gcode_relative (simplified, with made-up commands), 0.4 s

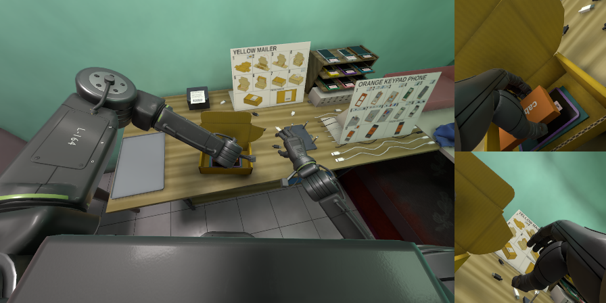R 455 -189 153, 68 18 -71, 69 18 70, 50, tips 12 8 105, 17 71 105, 3 71 105, -10 71 102, -23 73 92. L 452 -9 75, 2 0 -100, -100 0 -2, 43, tips 12 -10 104, 18 -65 105, 4 -66 105, -11 -66 102, -23 -64 92. Base. Head 1 57. Camera 122 0 612, 54 1 -84, 1 -100 0

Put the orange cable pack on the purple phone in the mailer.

T1 G91 G1 X0.0 Y0.0 Z0.0 A0.0 B0.0 C0.0 S50.4
T2 G91 G1 X5.9 Y0.4 Z-30.3 A0.0 B0.0 C0.0 S28.5
